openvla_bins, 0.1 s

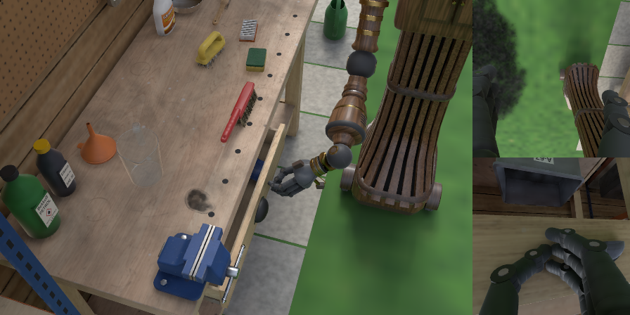R 127 92 1590, -78 41 47, 2 77 -63, 0, tips 0 -8 145, 23 2 146, 0 7 148, -23 -1 143. L 903 -134 1200, 5 62 78, -95 -22 23, 126, tips 0 76 145, 23 -74 147, 0 -74 147, -23 -74 147. Camera 1350, -5 -62 -78

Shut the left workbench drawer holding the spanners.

120 127 131 128 121 133 0 128 128 128 128 128 128 128 128 128 128 128 128 128 128 128 128 128 128 255 128 128 128 128 128 128 128 128 128 128 128 128
